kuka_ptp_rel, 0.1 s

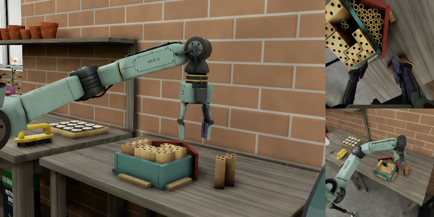R joints -17 105 76 77 -102 -107 54, 747 -224 146, -1 0 -100, 88 -47 -1, 62. Torso joints 618. Base. Camera -19 -880 360, 69 71 -14, 72 -69 3

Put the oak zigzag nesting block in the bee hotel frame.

PTP_REL {A1 4.50, A2 -0.16, A3 0.84, A4 -7.02, A5 1.90, A6 -0.14, A7 8.69}
GRIP(50.9)
